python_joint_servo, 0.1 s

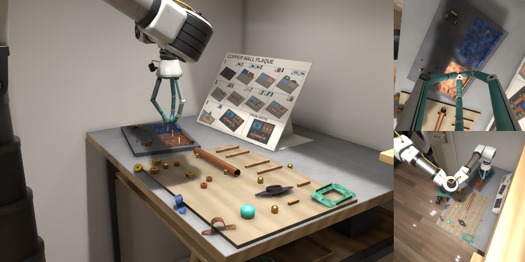R joints 55 23 -76 96 58 -93 95, 548 -30 72, -1 0 -100, 89 -45 -1, 10, tips 0 -11 199, 11 6 199, -10 5 199. Torso joints 479. Base. Camera -273 -927 406, 69 66 -29, 69 -73 -1
arm.servo_j([0.968, 0.395, -1.321, 1.668, 1.021, -1.621, 1.656])
arm.gripper.move(0.010)
arm.move_thumb(0.000, -0.011, 0.199)
arm.move_index(0.011, 0.006, 0.199)
arm.move_middle(-0.010, 0.005, 0.199)
torso.move(0.479)
base.move(0.000, 0.000, 0.000)

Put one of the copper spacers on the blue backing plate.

arm.servo_j([1.026, 0.195, -1.342, 1.416, 1.016, -1.588, 1.637])
arm.gripper.move(0.000)
arm.move_thumb(0.000, -0.001, 0.196)
arm.move_index(-0.003, -0.002, 0.194)
arm.move_middle(0.003, -0.001, 0.194)
